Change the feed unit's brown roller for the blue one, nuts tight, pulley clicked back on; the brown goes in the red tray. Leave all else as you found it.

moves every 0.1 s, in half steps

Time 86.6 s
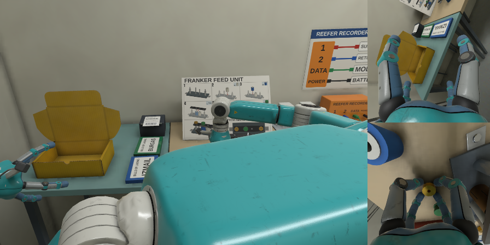C523 R533631461500600499591500542034t500476622i523500622m500523622r477500623e601580436 L410588382538536585586519453126t500573623i573500623m500427623r427500623e415624299

R499476499i502500501m500502501
R499454499500502500500t500495501i506500501m500506501r495500500
R503434503500512500500t500487500i514500500m500514501r487500500
R507424507500528500500t500486500i515500500m500514500r487500500
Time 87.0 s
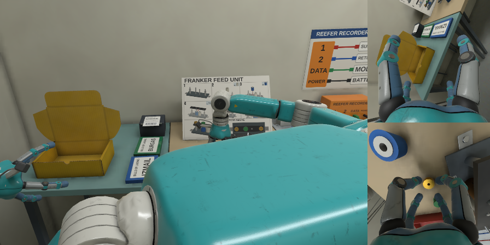C523 R533623462500600499592500539045t500471623i529500623m500529623r471500623e601576437 L410588382538536585586519453126t500573623i573500623m500427623r427500623e415624299

R514426521500550500500i511500500
R521438533500572500500
R529456546500584500500
R535474557500590500500
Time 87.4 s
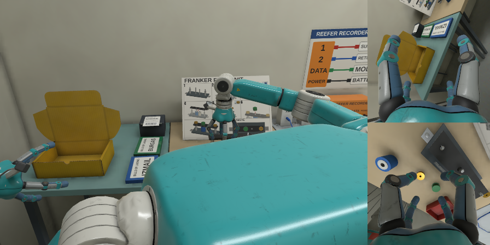C523 R537610469500600500600500491065t500461623i539500623m500539623r461500623e601569438 L410588382538536585586519453126t500573623i573500623m500427623r427500623e415624299

R541488565500588500500
R543498569500580500500
R535504554501560501500
R523508534503536500500
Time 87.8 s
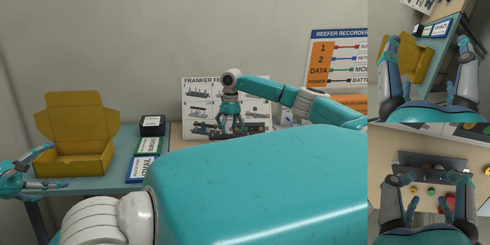C523 R545610483500600499578500438066t500460623i539500623m500540623r461500623e601567438 L410588382538536585586519453126t500573623i573500623m500427623r427500623e415624299

R512506516501518499500
hold
hold
hold
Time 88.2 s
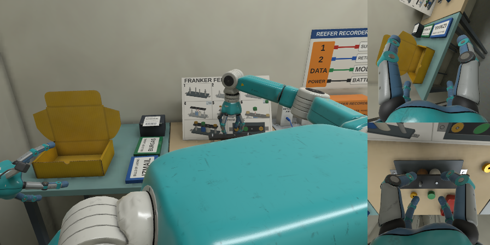C523 R547611485500600499573499431066t500460623i539500623m500540623r461500623e600567438 L410588382538536585586519453126t500573623i573500623m500427623r427500623e415624299

hold
hold
R500514497500498500500
R501530496
R503532497
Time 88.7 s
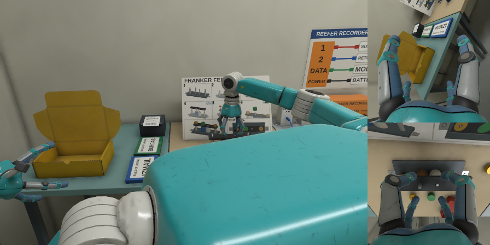C523 R547613485500600499573499432066t500460623i539500623m500540623r461500623e601569438 L410588382538536585586519453126t500573623i573500623m500427623r427500623e415624299

R501522499
R499510499
hold
hold
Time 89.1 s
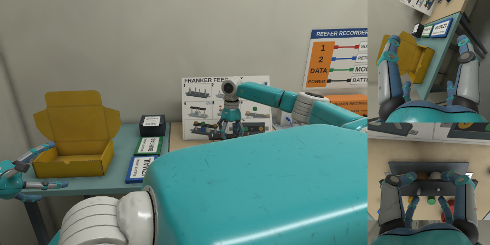C523 R547618484500600499573499432066t500460623i539500623m500540623r461500623e601571438 L410588382538536585586519453126t500573623i573500623m500427623r427500623e415624299

R501496499t500504500i496500500m500496500r505500500
Rt500512500i488500500m500488500r512500500
Rt500512500i488500500m500488500r512500500
Rt500513500i487500500m500488500r513500500
Rt500503499i497500499m500497499r504500499
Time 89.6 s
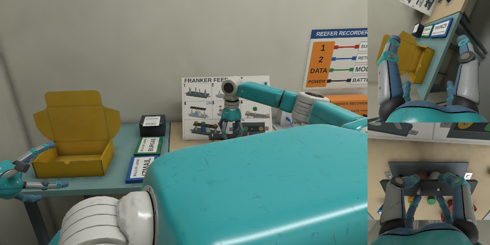C523 R547618485500600499573499432051t500468624i532500624m500533624r468500624e601571438 L410588382538536585586519453126t500573623i573500623m500427623r427500623e415624299

Rt500506497i492500497m500492497r509500496
Rt500509496i487500495m500486495r515500494
Rt500511496i486500495m500486495
hold
Rt500510497
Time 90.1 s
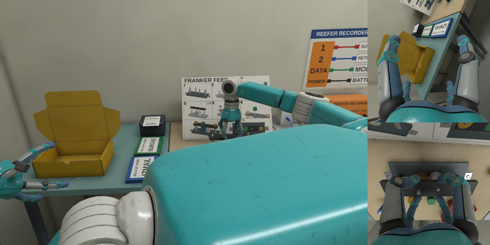C523 R547618485500600499573499432049t500469623i531500623m500532623r469500623e601571438 L410588382538536585586519453126t500573623i573500623m500427623r427500623e415624299

hold
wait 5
R500488497
R500480497
R499476499
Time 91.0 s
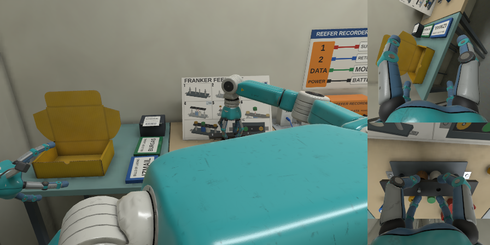C523 R547616484500600499573499432049t500469623i531500623m500532623r469500623e601570438 L410588382538536585586519453126t500573623i573500623m500427623r427500623e415624299

R501476499
R501478499
R501478496
R495476482e506498500
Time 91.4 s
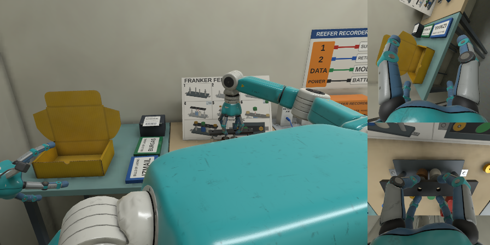C523 R547611484500600499573499432049t500469623i531500623m500532623r469500623e601568438 L410588382538536585586519453126t500573623i573500623m500427623r427500623e415624299

R489474465e511502500
R482478437e523500499
R474484413e528492499
R470494399e523494499
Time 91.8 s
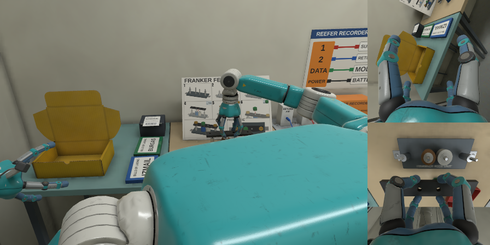C523 R542608469501600500573500432049t500469623i531500623m500532623r469500623e605567438 L410588382538536585586519453126t500573623i573500623m500427623r427500623e415624299

R469498398e514488499
R472506404e508492500
R475516415
R479530429499500501500
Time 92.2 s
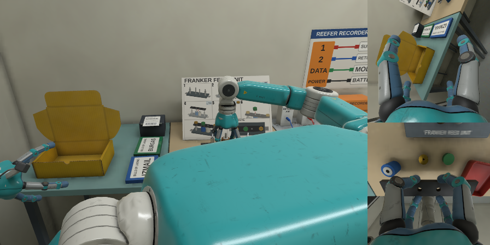C523 R536611449501600500573500432049t500469623i531500623m500532623r469500623e607566438 L410588382538536585586519453126t500573623i573500623m500427623r427500623e415624299

R482540440
R487552455
R490562469
R496566483
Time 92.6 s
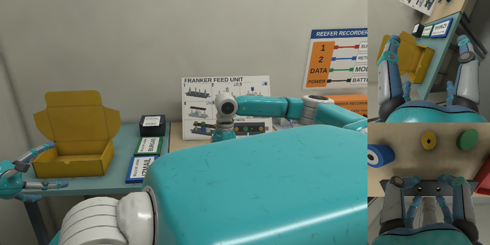C523 R534621441500600499573499432049t500469623i531500623m500532623r469500623e606573437 L410588382538536585586519453126t500573623i573500623m500427623r427500623e415624299

R498560493
R500542497
R501524499
hold
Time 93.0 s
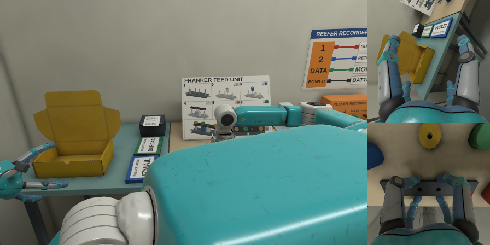C523 R534631440500600499573500432049t500469623i531500623m500532623r469500623e606578437 L410588382538536585586519453126t500573623i573500623m500427623r427500623e415624299

Ri487499496m499487496r514499496
Ri487499496m499488497r514499496
Ri487499496m499488497r514499496
Rt500507498i490499497m499491498r511499497
R501500499t500502499i497500499m500497499r504500499
R501498499t500499500i501500500m500501500r499500500
R501496499t500498500i502500500m500502500r498500500
Rt500497500i503500500m500503500r497500500
Rt500496500i504500500m500504500r496500500
Rt500493500i507500500m500507500r493500500
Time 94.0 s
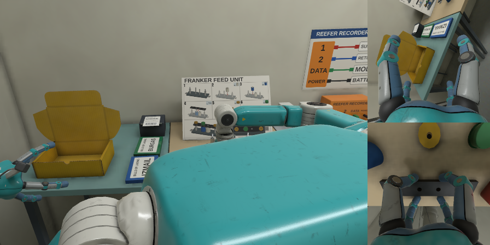C523 R534631440500600499573499432058t500464623i536500623m500536623r465500623e606578437 L410588382538536585586519453126t500573623i573500623m500427623r427500623e415624299

Rt500495500m500505500
Rt500497500i503500500m500503500r496500500
R500490500r499500500
R500472500
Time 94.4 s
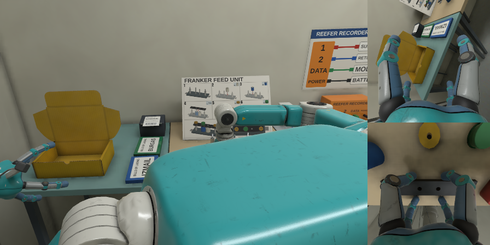C523 R534630440500600499573499432066t500460623i540500623m500539623r460500623e606578437 L410588382538536585586519453126t500573623i573500623m500427623r427500623e415624299

R500454500501496499500t500505500i495500500m500495500r505500500
R502438504504488498500
R503432511508476500500t500505500i495500500m500495500r505500500
R505436521511460500500t500503499i495500499m500496499r505500499
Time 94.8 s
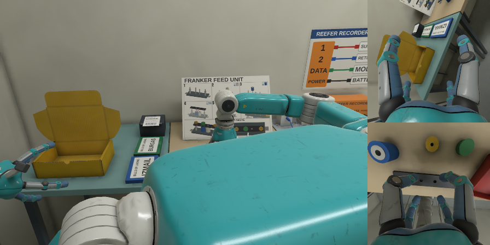C523 R534617442500600504582502443057t500465623i535500623m500535623r465500623e606571437 L410588382538536585586519453126t500573623i573500623m500427623r427500623e415624299

R507444534517444496500t500502500i498500500m500499500r502500500
R509454546522428493500m500499500
R514464556525416488500
R515474566526412483500
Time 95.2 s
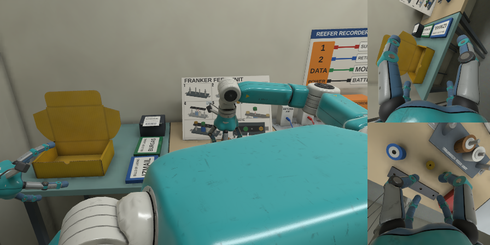C523 R536609452500598518599502487054t500466623i534500623m500534623r466500623e608563438 L410588382538536585586519453126t500573623i573500623m500427623r427500623e415624299

R516482577527412479500
R518492584529414475500
R519496588527422473500
R519496586522436474500
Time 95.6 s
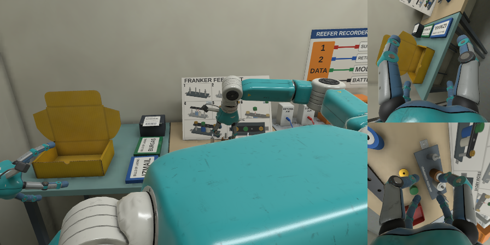C523 R539607470499593537587483547054t500466623i534500623m500534623r466500623e611560437 L410588382538536585586519453126t500573623i573500623m500427623r427500623e415624299

R517496573516452480500
R512498555511468485500
R507498534508480491500
R503496514
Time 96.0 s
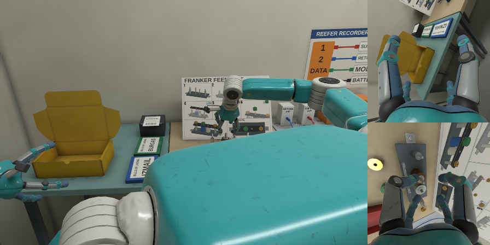C523 R542607483499589545569468566054t500466623i534500623m500534623r466500623e612559437 L410588382538536585586519453126t500573623i573500623m500427623r427500623e415624299

hold
hold
R500498497
hold
hold
R500498497
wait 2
